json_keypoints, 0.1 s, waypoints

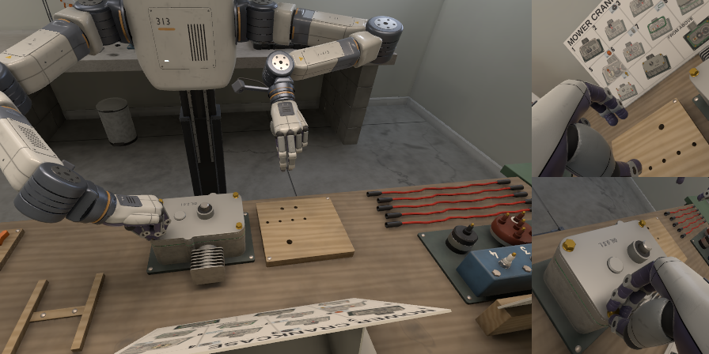R 564 -89 115, -2 4 -100, -45 89 4, 0, tips 14 41 123, 24 55 124, 6 53 123, -10 43 56, -23 42 51. L 449 224 202, 23 6 -97, -97 0 -23, 50, tips 15 -15 124, 24 -79 126, 6 -79 125, -10 -40 66, -21 -39 60. Base. Camera 991 80 604, -76 14 -63, 16 99 3
{"right": {"points": [566.3, -92.9, 234.8, 568.9, -97.6, 114.5, 559.8, -79.8, 115.3], "thumb": [14.0, 41.1, 123.0], "index": [24.1, 55.2, 124.4], "middle": [5.8, 53.1, 123.4], "ring": [-9.9, 43.1, 56.0], "little": [-22.8, 41.5, 50.9]}, "left": {"points": [421.9, 217.5, 318.6, 415.0, 224.3, 194.1, 482.9, 224.0, 209.8], "thumb": [14.5, -14.7, 124.4], "index": [23.5, -79.3, 125.6], "middle": [6.1, -79.3, 125.4], "ring": [-9.6, -40.4, 66.0], "little": [-21.3, -39.2, 59.5]}, "base": [0.0, 0.0, 0.000]}

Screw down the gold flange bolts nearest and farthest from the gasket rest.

{"right": {"points": [565.3, -91.0, 225.6, 567.7, -96.4, 105.3, 558.6, -78.6, 106.0], "thumb": [16.0, 43.1, 123.0], "index": [23.3, 54.5, 124.5], "middle": [5.8, 56.1, 124.4], "ring": [-9.9, 42.1, 58.0], "little": [-21.8, 40.8, 51.5]}, "left": {"points": [423.8, 217.9, 318.4, 416.5, 224.7, 193.8, 484.5, 225.0, 209.4], "thumb": [14.6, -14.7, 124.4], "index": [23.5, -79.5, 125.6], "middle": [6.0, -79.8, 125.3], "ring": [-9.9, -40.1, 65.4], "little": [-21.1, -39.0, 59.5]}, "base": [0.0, -0.2, 0.000]}
